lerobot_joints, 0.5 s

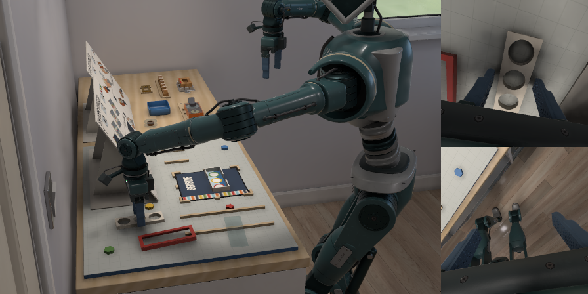R joints 107 52 -88 120 -73 98 -111, 371 -190 258, 0 0 -100, 0 -100 0, 110. L joints 86 58 -109 61 -81 70 -139, 512 494 31, -1 1 -100, 63 -78 -1, 60. Torso joints 433. Base. Camera -264 1711 871, 37 -84 -41, -92 -39 -2
{"right_j1.pos": 106.5, "right_j2.pos": 51.8, "right_j3.pos": -87.7, "right_j4.pos": 119.8, "right_j5.pos": -73.4, "right_j6.pos": 98.0, "right_j7.pos": -110.6, "right_grip.pos": 100, "left_j1.pos": 86.4, "left_j2.pos": 57.6, "left_j3.pos": -109.3, "left_j4.pos": 60.6, "left_j5.pos": -80.7, "left_j6.pos": 70.3, "left_j7.pos": -139.5, "left_grip.pos": 54, "t1.pos": 433.3, "forward.pos": 0.0, "left.pos": 0.0, "turn_left.pos": 0.0}

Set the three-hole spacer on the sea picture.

{"right_j1.pos": 106.5, "right_j2.pos": 51.8, "right_j3.pos": -87.7, "right_j4.pos": 119.9, "right_j5.pos": -73.4, "right_j6.pos": 98.0, "right_j7.pos": -110.6, "right_grip.pos": 100, "left_j1.pos": 85.8, "left_j2.pos": 57.8, "left_j3.pos": -109.2, "left_j4.pos": 60.8, "left_j5.pos": -80.8, "left_j6.pos": 69.2, "left_j7.pos": -139.4, "left_grip.pos": 29, "t1.pos": 433.3, "forward.pos": -0.1, "left.pos": 0.1, "turn_left.pos": 0.0}
